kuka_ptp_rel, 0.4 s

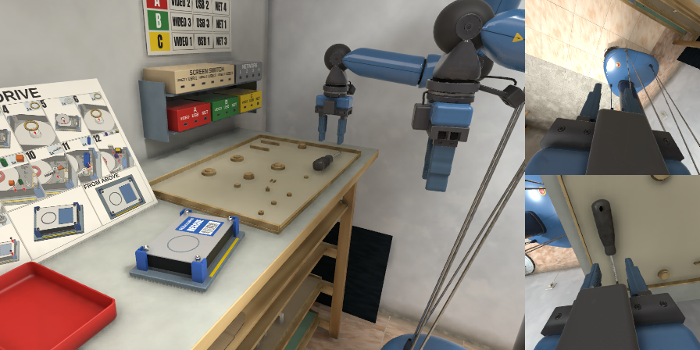R joints 0 3 94 0 -97 -80, 458 -216 81, 0 0 -100, 98 -17 0, 45. L joints 3 -34 137 0 -103 0, 222 223 151, -1 0 -100, 5 -100 0, 40. Torso joints 845. Base. Camera 300 830 360, 31 -88 -36, -94 -34 2

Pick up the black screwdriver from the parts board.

R: PTP_REL {A1 0.31, A2 -0.18, A3 -2.93, A4 2.35, A5 3.50, A6 0.34}
R: GRIP(36.3)
